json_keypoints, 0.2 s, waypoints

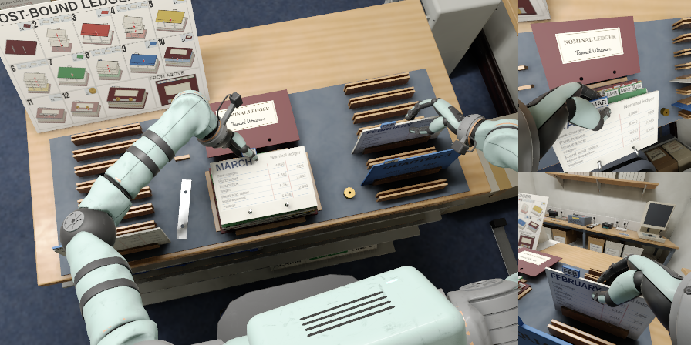R 433 -336 138, 14 61 -78, 99 -9 11, 14, tips 13 26 105, 18 52 105, 3 52 106. L 432 8 103, -66 -64 -40, -46 -8 88, 0, tips 16 -45 97, 18 -55 106, 3 -53 105. Base. Camera 57 90 1132, 32 -8 -95, -21 -98 1
{"right": {"points": [415.7, -408.9, 231.6, 416.1, -334.3, 136.1, 449.7, -337.3, 139.9], "thumb": [12.7, 25.9, 104.6], "index": [17.7, 52.5, 105.1], "middle": [3.3, 52.3, 105.6]}, "left": {"points": [511.5, 83.9, 151.3, 427.8, 6.8, 112.1, 437.0, 8.3, 94.4], "thumb": [16.1, -45.3, 96.7], "index": [18.1, -55.2, 106.3], "middle": [2.6, -52.9, 105.2]}, "base": [0.0, 0.0, 0.000]}

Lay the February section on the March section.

{"right": {"points": [414.0, -408.4, 226.9, 414.5, -333.9, 131.3, 448.2, -336.9, 135.1], "thumb": [12.8, 25.8, 104.7], "index": [17.6, 52.1, 105.4], "middle": [3.3, 52.2, 105.6]}, "left": {"points": [511.7, 84.2, 143.1, 428.1, 7.0, 103.6, 437.4, 8.6, 85.9], "thumb": [18.0, -56.4, 89.2], "index": [18.1, -47.3, 104.7], "middle": [3.0, -46.9, 102.7]}}
